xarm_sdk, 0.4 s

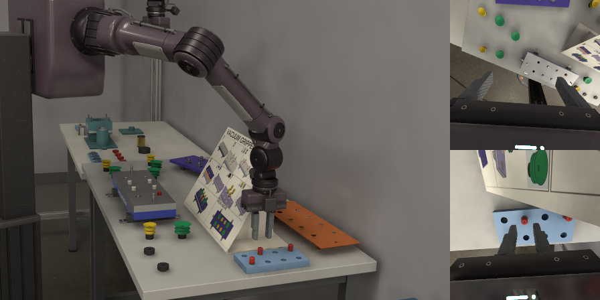R 357 -538 75, 0 0 -100, 94 -33 0, 28. L 487 182 494, 0 0 -100, 0 -100 0, 110. Base. Camera -649 -1555 640, 63 74 -23, 77 -64 4
right.set_servo_cartesian([356.7, -538.3, 75.1, 180.0, 0.1, 70.9])
right.set_gripper_position(214)
left.set_servo_cartesian([486.8, 181.6, 494.0, -179.9, 0.1, 0.0])
left.set_gripper_position(850)
base.move(0.0, 0.0, 0.0)

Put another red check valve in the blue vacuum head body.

right.set_servo_cartesian([355.8, -537.6, 38.9, 180.0, 0.1, 71.0])
left.set_servo_cartesian([487.4, 181.3, 493.9, -180.0, 0.2, 0.0])
base.move(-0.2, -0.2, 0.0)
